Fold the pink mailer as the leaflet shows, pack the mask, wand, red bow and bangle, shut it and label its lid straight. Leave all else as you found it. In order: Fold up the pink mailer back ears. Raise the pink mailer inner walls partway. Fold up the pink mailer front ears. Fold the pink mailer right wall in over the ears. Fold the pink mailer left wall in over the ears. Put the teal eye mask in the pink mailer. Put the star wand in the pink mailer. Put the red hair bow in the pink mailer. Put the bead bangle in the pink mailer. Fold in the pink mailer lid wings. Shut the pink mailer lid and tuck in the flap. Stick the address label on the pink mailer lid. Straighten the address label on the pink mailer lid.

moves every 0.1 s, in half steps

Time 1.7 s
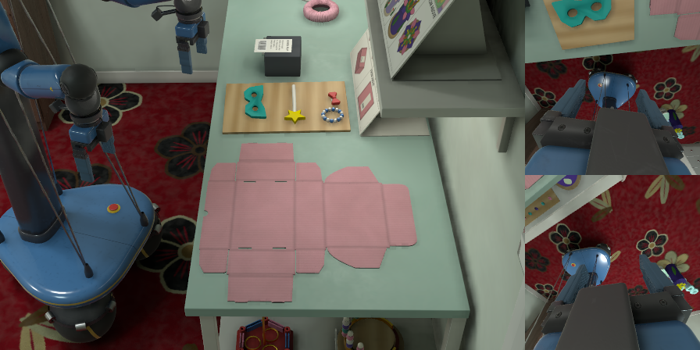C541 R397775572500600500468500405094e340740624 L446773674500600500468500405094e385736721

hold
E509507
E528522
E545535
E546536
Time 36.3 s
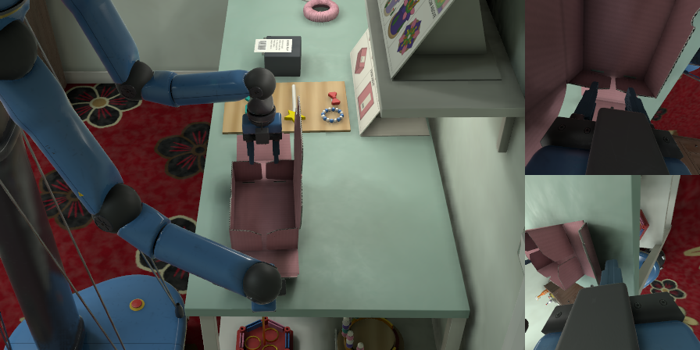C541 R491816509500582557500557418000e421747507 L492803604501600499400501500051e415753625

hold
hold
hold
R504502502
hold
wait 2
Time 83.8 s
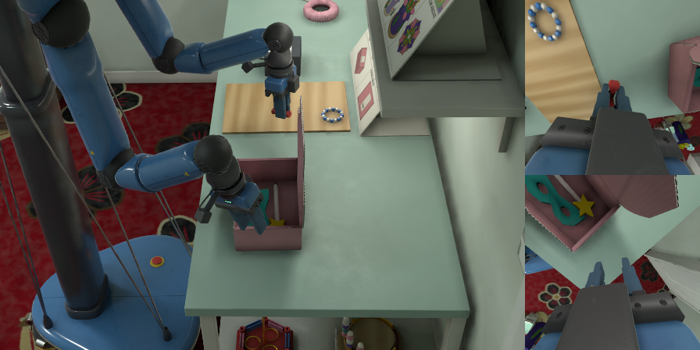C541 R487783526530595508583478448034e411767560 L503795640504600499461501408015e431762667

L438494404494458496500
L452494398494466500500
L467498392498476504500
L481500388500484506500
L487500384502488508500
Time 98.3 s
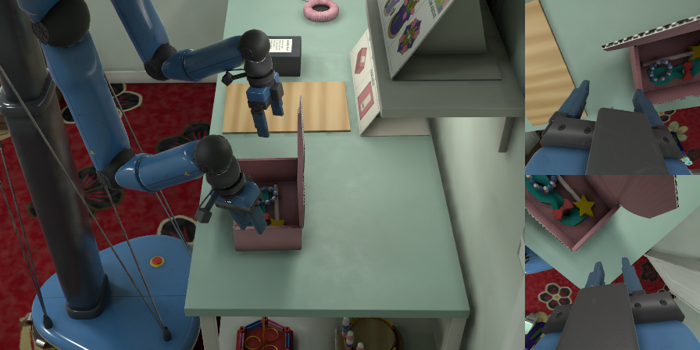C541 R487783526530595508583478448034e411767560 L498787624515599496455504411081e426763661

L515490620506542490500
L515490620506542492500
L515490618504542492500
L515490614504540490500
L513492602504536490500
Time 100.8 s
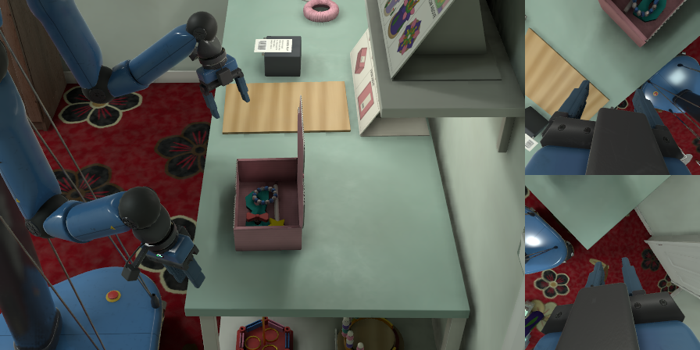C541 R454783489530595508583478449034e379767523 L470782632525596490416516449081e387766640

B484481501
B489487501
B495493500
hold
hold
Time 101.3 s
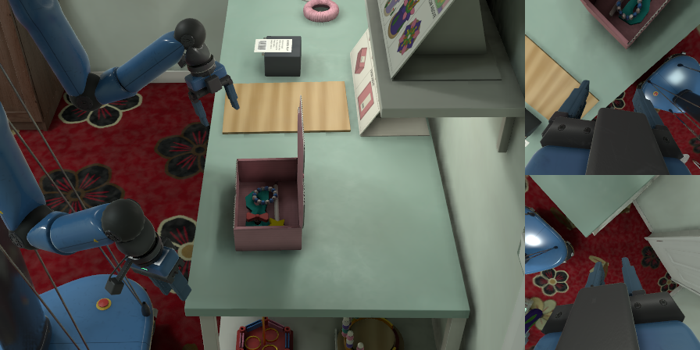C541 R449783483530595508583478449034e374767517 L465782626525596490416516448081e382766634

hold
hold
hold
hold
hold
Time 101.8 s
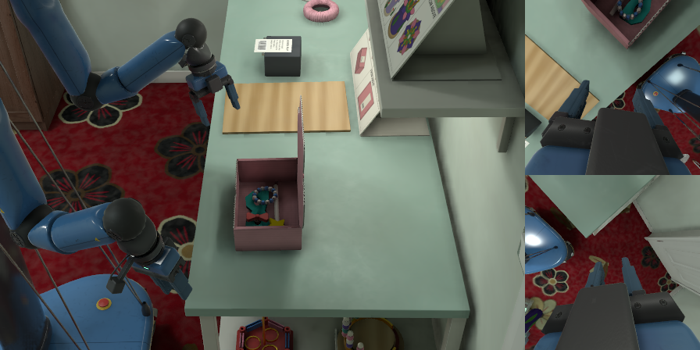C541 R449783484530595508583478449034e374767517 L465782626524596489416516448081e382766634

hold
R504498504 L504498502500500500460
R522492518500496498500 L516492500498504500460
R544484534498492496500 L532484498498510500460
R564476548500488496500 L548476496498514498500
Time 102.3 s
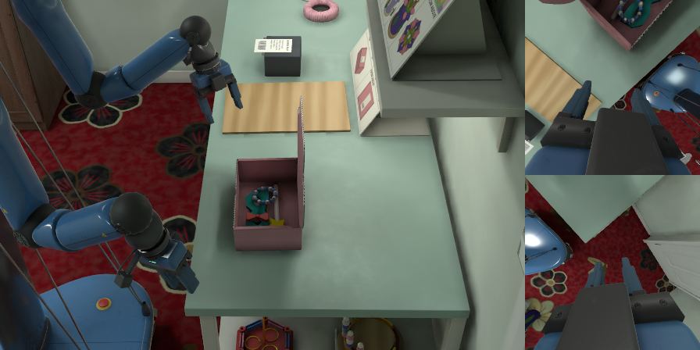C541 R453782486531595508584477450034e376767516 L468781626524596488415515450074e386765634

R578472560502486496500 L560472496498516496469
R584470564502486498500 L566468498496516496500
R584470564502484498500 L568466498496518498500
R584468564502484500500 L568464498498518500500
R584468566504484502500 L570464496498518500500
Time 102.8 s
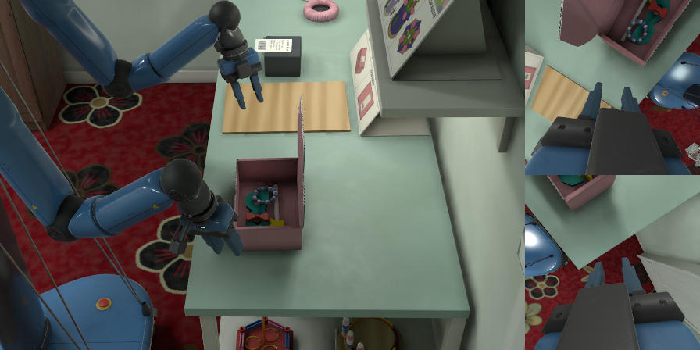C541 R477773505531594514590476463034e395761516 L487772625523596481407515466036e405757635

R582468564504484502500 L570464496498520502500
R582468564504482506500 L570466494498520506500
R584470564504480510500 L566474488498522510500
R582472562504480514500 L562482482498524516500
R570482552502480520500 L550490480498520516500
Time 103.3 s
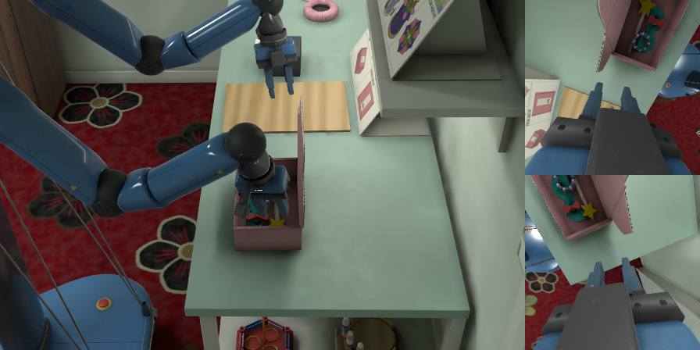C541 R500765522519596522597486479034e419746519 L506765622509597476401506486036e427739635

R558492542502478524500 L536496480500516514500
R548496536502478524500 L528500478500516512500
R542498532504478516500 L526500478498514508500
R532502524504484508500 L522500482498510502500
R516502512502492502500 L510500492500506500500
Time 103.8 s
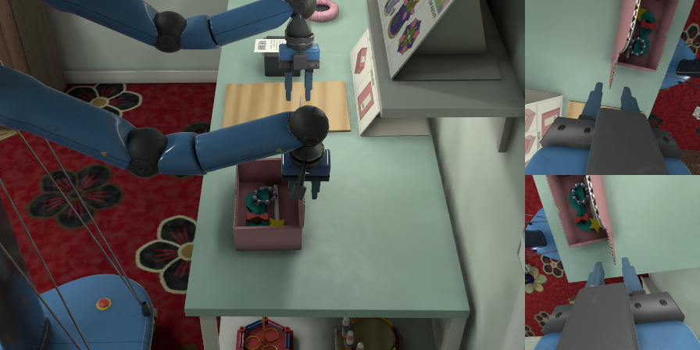C541 R514765532497597526600504499034e437723522 L514765616496597474400496500036e438724633

hold
R498498498 L498498500
hold
hold
hold
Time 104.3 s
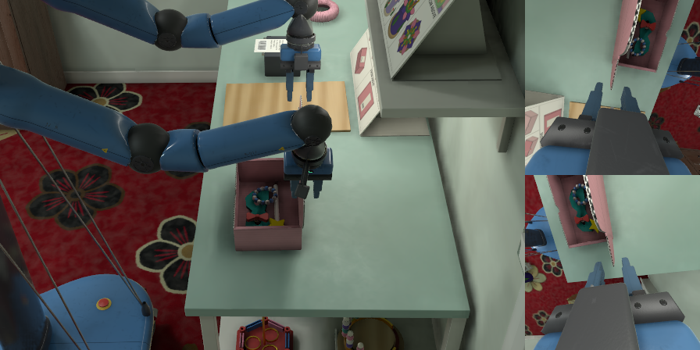C541 R514765533497596526600503500034e438722522 L515765616496597474400496501036e438723633

R502500498
hold
L498500500
hold
hold
R496512504 L498512496
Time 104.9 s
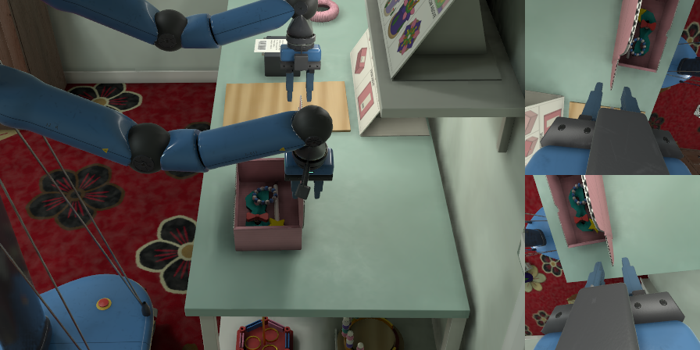C541 R515765532497596526600503500034e438722522 L515765616496597474400496501036e438723633

R496526506 L498526492
R496532508 L498532490
R496532508 L498530490
R494530508 L498530492
R496524506 L498526492
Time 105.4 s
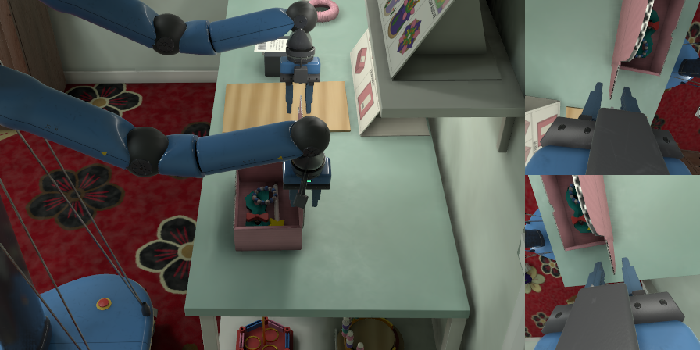C541 R514773534497596526600504500034e436725523 L514773614496597474400496501036e437725632

R496514504 L498514496
R498504502
hold
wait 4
R498498502
hold
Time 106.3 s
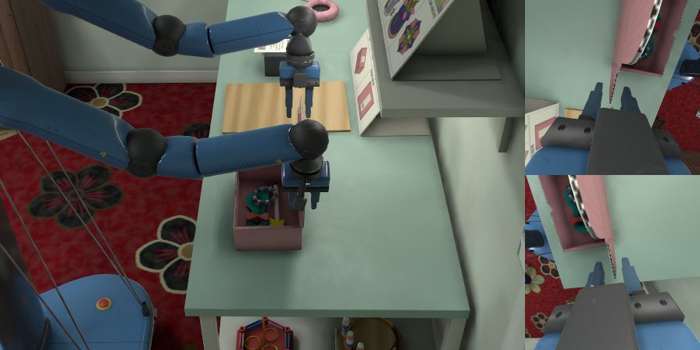C541 R513775535497596526600503500034e436726523 L514775613496597474400496501036e437726631

hold
hold
R500498500500502500465 L500500500500500500464
hold
hold
hold
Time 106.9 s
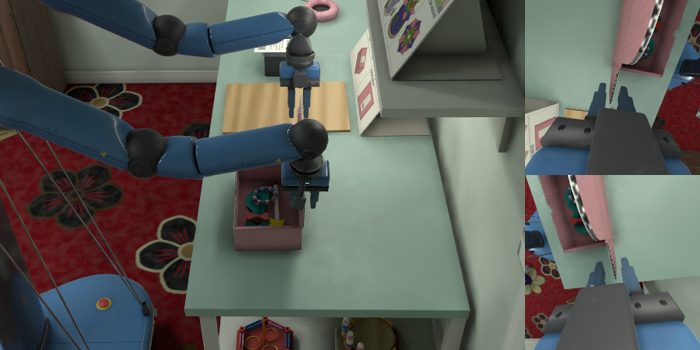C541 R513774535497596526600504499024e435726523 L514775613496597474400496501017e437726631

hold
hold
hold
hold
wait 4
R496500500498506500500 L496498498500494500500
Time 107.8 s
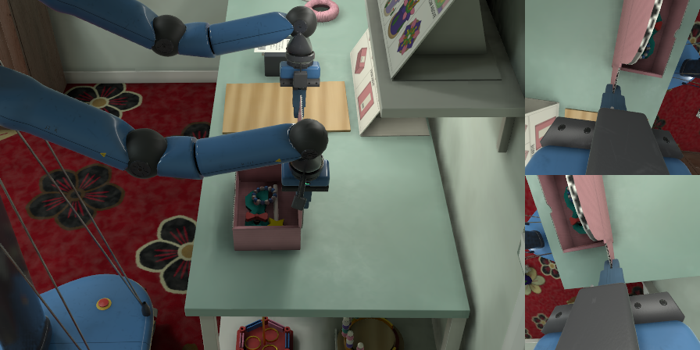C541 R513774535497597526600503498002e435726523 L514775613497597474400496500002e437726631

R492500500498516500500 L492498498500484500500
R486500502498530500500 L486498496500470500500
R480500504498544500500 L480498494500456498500
R476500508498552498500 L478498492500448498500
R476500508498554498500 L476498492500444498500
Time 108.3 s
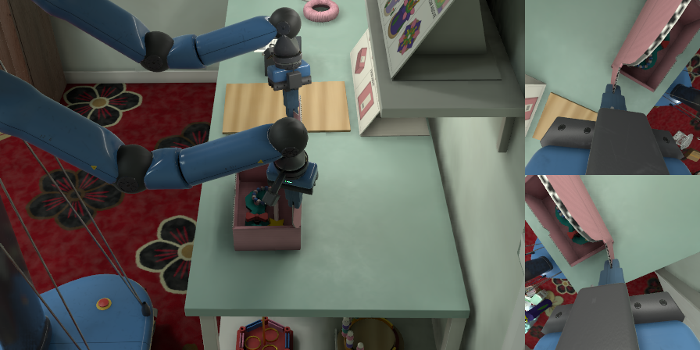C541 R509774536507597525594502467002e428737524 L510775613506597476405498469002e429736631

R478500510498556498500 L476500490500444498500
R478502514498558498500 L478500486500444496500
R480502516500556498500 L480500484500444496500
R478502516500556498500 L480500484498444496500
R480502518500554496500 L482500482498444496500
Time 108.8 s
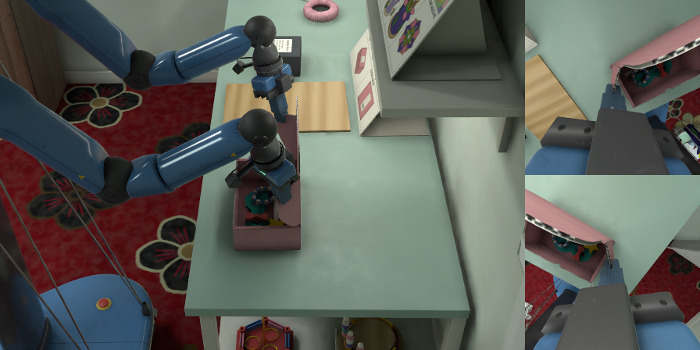C541 R504775539521596517564499423002e417748528 L504775610521596483435501424002e418747628

R484502518500552496500 L486500480498446496500
R486502518502552496500 L488500480498448496500
R488502520502552496500 L488502480498450494500
R488504520502548494500 L486502482496454494500
R486506516504540492500 L486504484496460490500
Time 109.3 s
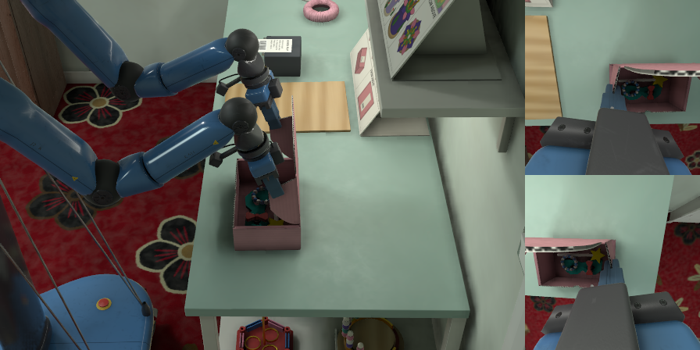C541 R499775545533595504515499401002e409753533 L500776604532595496483501401002e411752623

R486506514504534488500 L488506486496466486500
R486508514504532488500 L486506486496468486500
R480514512504528480500 L480512488496470480500
R470524510504522466500 L470522488494478466500
R466528506504514464500 L466526492496488462500
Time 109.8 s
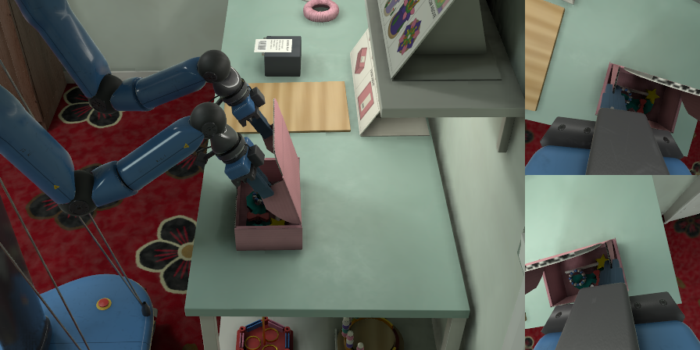C541 R494779548554584496489503401002e394761534 L495780601554584502510496401002e396760622

R468528502502504470500 L468526498498496470500
R476526500500498476500 L478524500500502476500
R482528500500496478500 L482526500502504476500
R484530500500496478500 L484528500502502476500
R482534500500498478500 L484530500500502478500
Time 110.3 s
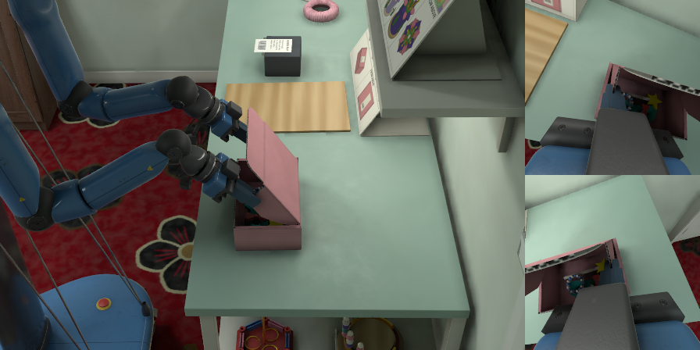C541 R488784548573568497490506401002e372768530 L489785601573568502508494401002e375767628

R482534498500498478500 L484532500500504480500
R482536498498496480500 L484534500502502478500
R484544498498498476500 L484540502502502474500
R486554496498498468500 L486550504504502466500
R488548498498496472500 L488546500502502472500
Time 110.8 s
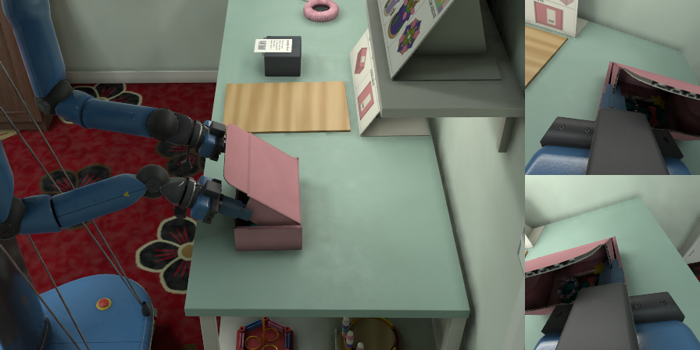C541 R484795547592540498495506400002e355769525 L484795602592540501504494400002e359769634

R492530500 L494526500500502490500
L498512500
hold
hold
R502500500500500500500 L502500500500500500500
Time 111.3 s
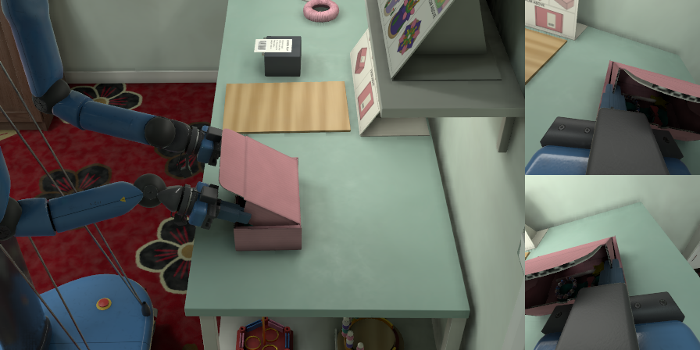C541 R483796547593537498495506400002e353769525 L484797602593537501503494400002e357769635

hold
hold
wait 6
R500500500500500500540 L500500500500500500540
R498504500500500502540 L498502500500500502540
R496508500500500506540 L498506498500500506540
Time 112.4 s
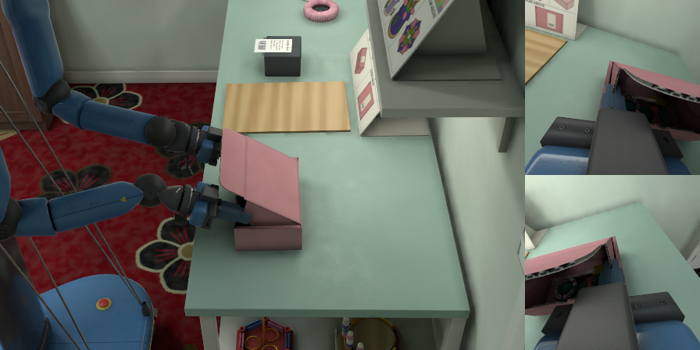C541 R484796547593537498495506400002e353769525 L484796602593537501503494400003e357769635

R496510500500500506540 L498508498500502506540
R496508500500498504539 L500502498500502502540
L500500500500500500538
R500498500500500500500
hold
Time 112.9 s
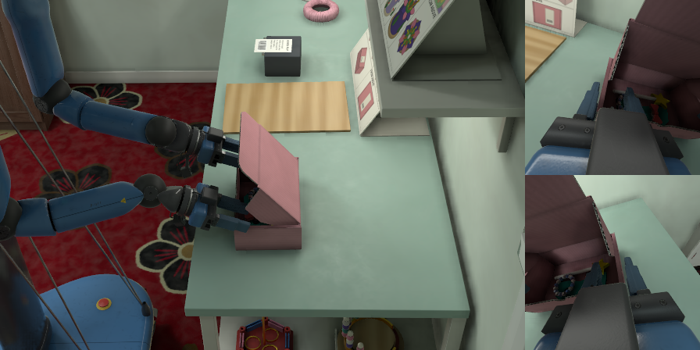C541 R483797547592539499496506400043e353769525 L484798601592539500503494400053e358769635

hold
hold
R500500500
L498498500
R494498500 L494496500
R474488500502500502500 L472488500
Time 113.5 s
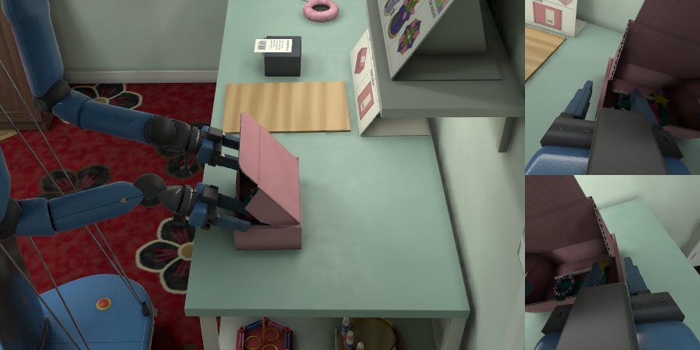C541 R483797547592539498496506400043e352769525 L483797601592539500503494400070e357769635

R452478498506500504500 L450480502500502500500
R456480490516498512500 L460478508504512504500
R474488484526496522500 L484482512508524508500
R492492484532496528500 L508488516510532508500
R500496486532496528500 L522496518512534508500
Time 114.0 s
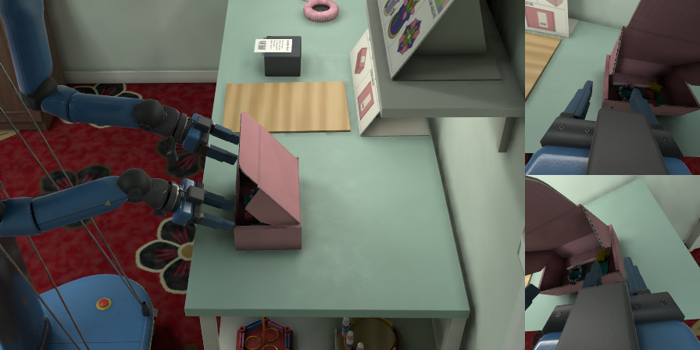C541 R474793544585552509496523403043e346768524 L476793604589544488487499401070e349768638

R504498486532494528500 L526498518512534510500
R504498484536494532500 L526496518512538512500
R502494482540494534500 L528494520514544512500
R502494480542494536500 L528494524516548512500
R504492478550492542500 L536494530520558516500
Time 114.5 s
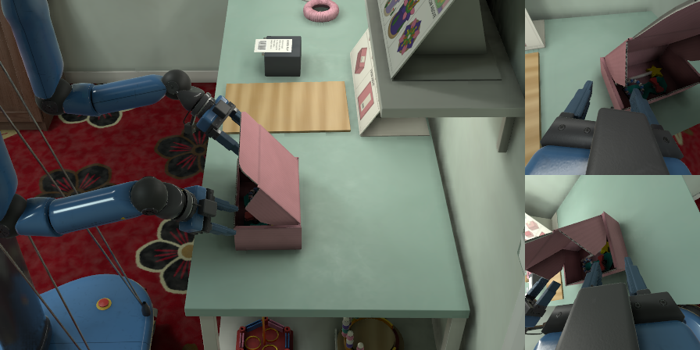C541 R474792540568566532490551415043e359769526 L483792609576554465455507411070e362769634

R506486476560490550500 L542494536524570520500
R510478482564490554500 L538500524524576522500
R512468488564490556500 L528508504524576522500
R512452500564490556500 L514514482524568520500
R512438512564490556500 L502516466522560518500
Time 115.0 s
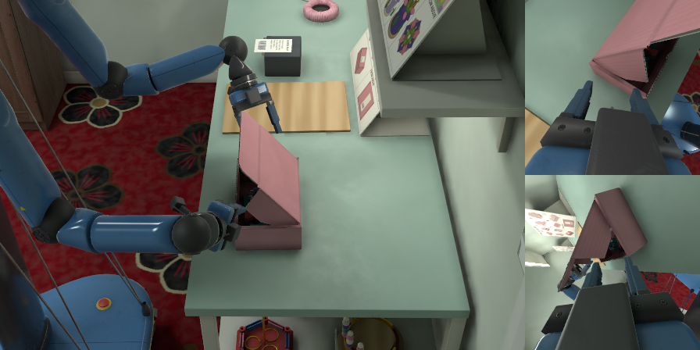C541 R477784536528555579460581457043e386764516 L493793613527577442406508467070e398760639

R512432518562490554500 L498518466518550514500
R514432518558490550500 L498520472514540512500
R516438520552492544500 L500526482510526508500
R516446522546492538500 L500532492506514504500
R510456530536494530500 L498528498502506502500
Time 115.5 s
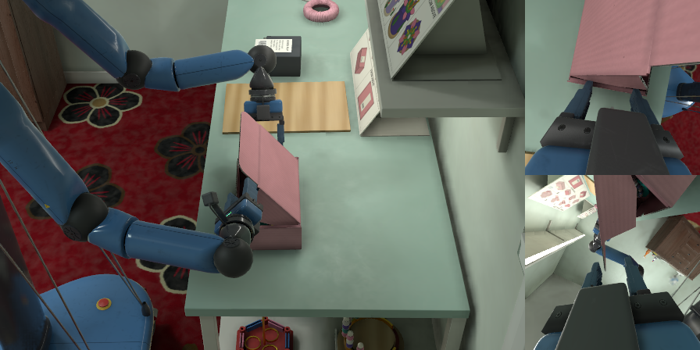C541 R481767541503513599427568493043e404755510 L493800606500585447400500500070e412752636

R508466542526496522500 L500520498
R504482550516498512500 L500518500
R500494548506500504500 L498520500
R500502530 L498524500
R504502510 L498528500
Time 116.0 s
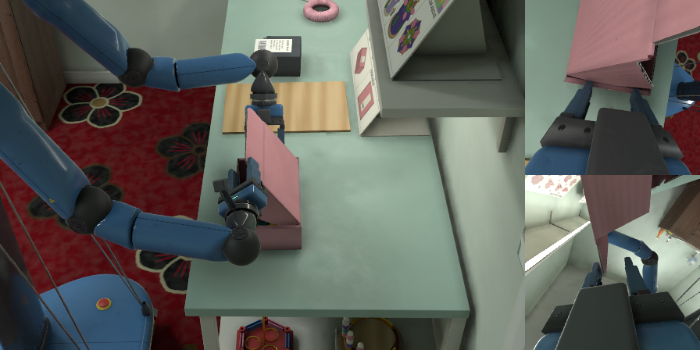C541 R482762552501500600420560500043e405755514 L493802606499584446400500501070e414751636

hold
R506502500
hold
hold
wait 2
R508504502
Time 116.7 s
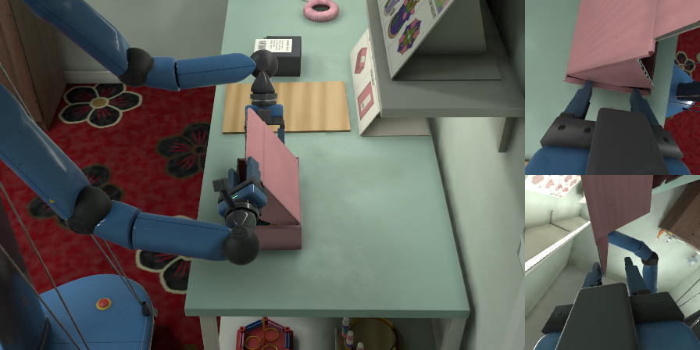C541 R482762552501500600420560501043e405755514 L493802606499584445400500501070e414751636

R512506502
hold
hold
hold
R516496504500500508460
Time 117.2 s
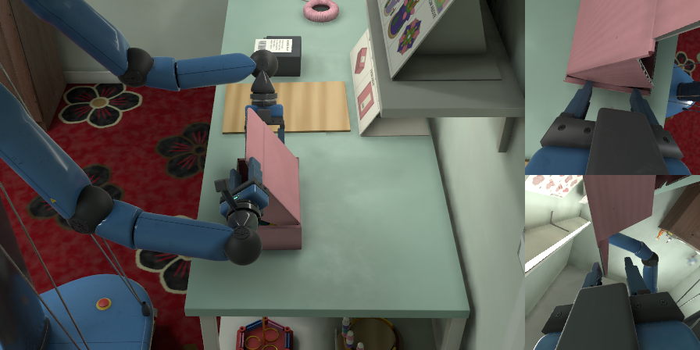C541 R483762552501500600420560501043e406755514 L493802606499584445400500501070e414751636

R524490506500502514460
R520492504500502510460
R510500502500500500462
R498508500500500484500
R490514500500500466500
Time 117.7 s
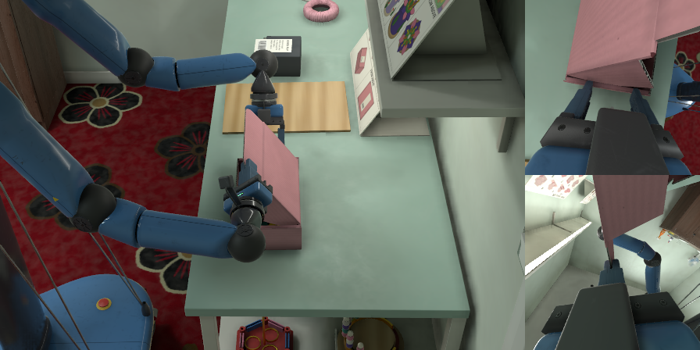C541 R485761553501500600420560501002e407754514 L493802606499584445400500501070e414751636

R484524500500500442500
R478532500498500422500
R478542500498500410500
R484546500498500402500
R492550500498500400500
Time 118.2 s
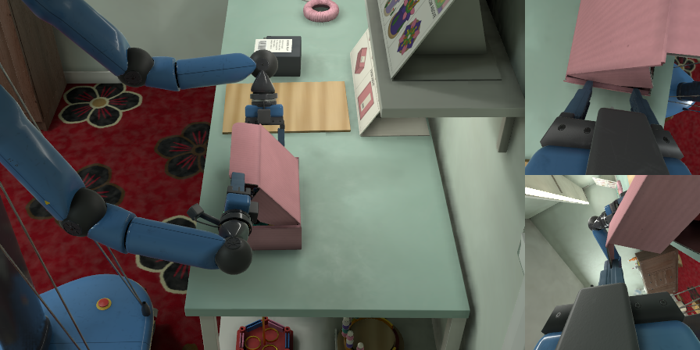C541 R478771553502500600490600501002e402757515 L493802606499584445400500501070e414751636

R498550500498500400500
R506550500498500402500
R512546500498500406500
R516536500498500418500
R514526500498500442500
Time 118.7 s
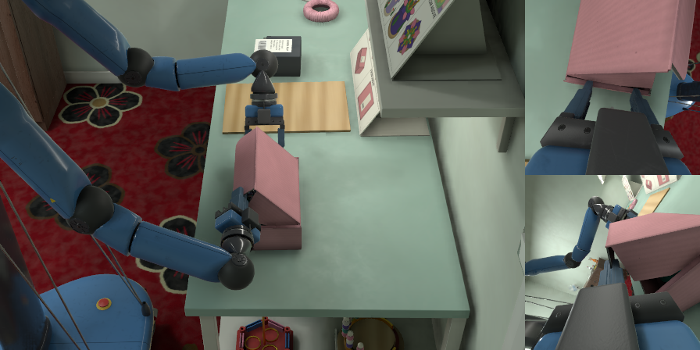C541 R479782553501499600568573500002e406755514 L493802606499584445400500501070e414751636

R506502500498500498500
R496484500498500546500
R496486500498500542500
R502496500500500516500
hold
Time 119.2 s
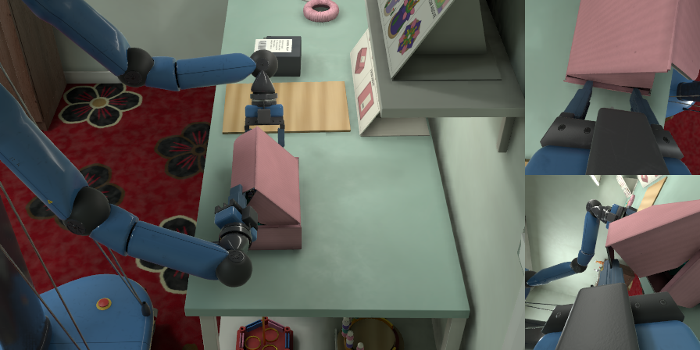C541 R478780553502500600552585499002e404756514 L493802607499584445400500501070e414751636

hold
R506482500500500540534
R508460500500500578500
R512458500500500580500
R516466500500500564500
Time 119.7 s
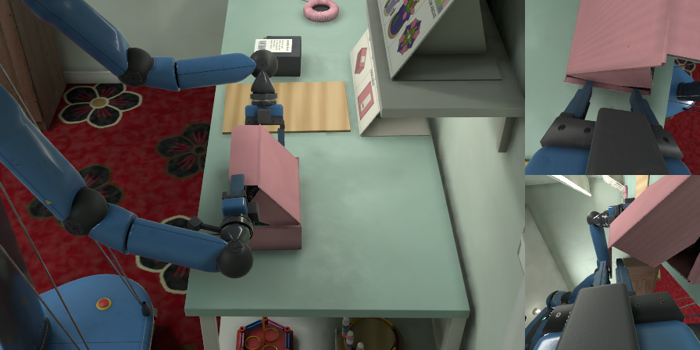C541 R479772553502500600505600500023e403757515 L493802607499584445400500501070e414751636

R516478500500500544500
R512488498500500524500
R508496488500500510500
R506502476
R504504464
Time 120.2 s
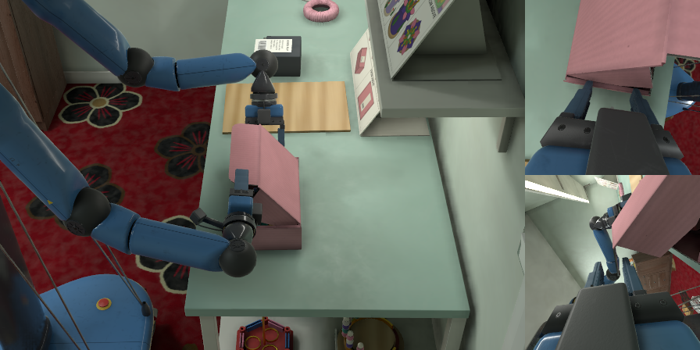C541 R480769549502501600489599500036e404756513 L493802607499584445400500501070e414751636

R504502460500500498500
R510506472496496488500
R518510486488490476500
R522514492482484466500
R526516490478482456500
